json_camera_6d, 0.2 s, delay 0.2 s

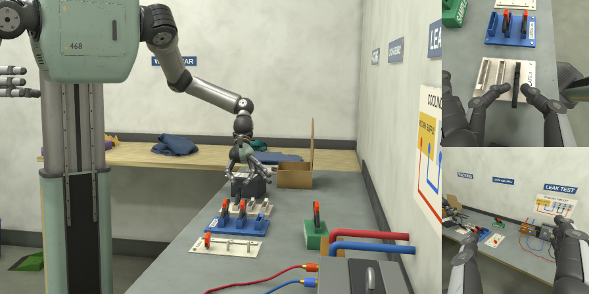R -421 -128 1078, 99 5 15, 15 -5 -99, 126, tips 0 -75 145, 23 74 147, 0 74 147, -23 74 147. L 67 120 1736, -7 85 -52, -98 3 19, 16, tips 0 18 145, 23 -102 129, 0 -16 147, -23 -101 131. Base. Camera 477, 0 -99 -15
{"right": {"position": [-0.421, -0.128, 1.078], "rotation": [0.045, -0.997, 0.060, 0.150, -0.053, -0.987], "gripper": 0.126, "thumb": [0.000, -0.075, 0.145], "index": [0.023, 0.074, 0.147], "middle": [0.000, 0.074, 0.147], "ring": [-0.023, 0.074, 0.147]}, "left": {"position": [0.067, 0.120, 1.736], "rotation": [-0.172, -0.522, -0.835, -0.982, 0.027, 0.185], "gripper": 0.016, "thumb": [0.000, 0.018, 0.145], "index": [0.023, -0.102, 0.129], "middle": [0.000, -0.016, 0.147], "ring": [-0.023, -0.101, 0.131]}, "base": [0.000, 0.000, 0.000]}

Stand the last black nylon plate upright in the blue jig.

{"right": {"position": [-0.421, -0.128, 1.078], "rotation": [0.044, -0.997, 0.061, 0.150, -0.053, -0.987], "gripper": 0.126, "thumb": [0.000, -0.075, 0.145], "index": [0.023, 0.074, 0.147], "middle": [0.000, 0.074, 0.147], "ring": [-0.023, 0.074, 0.147]}, "left": {"position": [0.067, 0.140, 1.739], "rotation": [-0.168, -0.522, -0.836, -0.983, 0.027, 0.181], "gripper": 0.017, "thumb": [0.000, 0.018, 0.145], "index": [0.023, -0.102, 0.129], "middle": [0.000, -0.016, 0.147], "ring": [-0.023, -0.103, 0.129]}, "base": [0.000, 0.000, 0.000]}
